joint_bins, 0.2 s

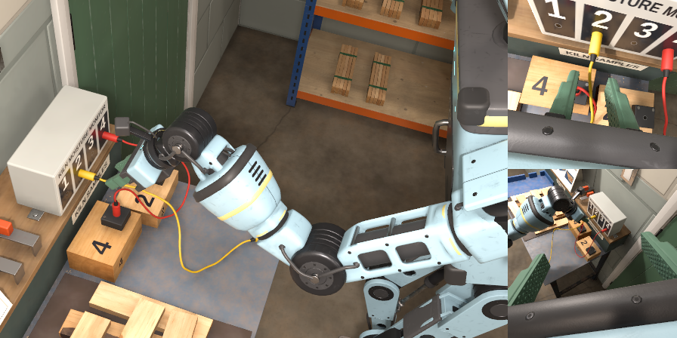R joints 106 49 -31 123 -86 87 8, 393 -160 565, 60 63 -50, 80 -49 34, 110. L joints 60 3 -16 82 7 -85 10, 676 169 180, 64 -6 -77, -10 -99 -1, 32. Torso joints 484. Base. Camera 379 927 1132, 5 -66 -75, -98 -19 11

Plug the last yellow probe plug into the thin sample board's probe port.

128 128 128 128 128 128 128 255 111 140 133 167 161 109 99 75 128 128 128 128
